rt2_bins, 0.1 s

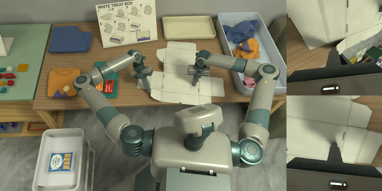R 625 -90 775, 0 -1 -100, 1 -100 1, 0. L 525 204 792, -33 -40 -86, 0 -91 42, 0. Base. Camera -260 169 1981, 53 5 -85, 11 -99 1

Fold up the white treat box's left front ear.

0 128 128 128 128 128 128 254 127 123 132 130 120 133 255 128 128 128
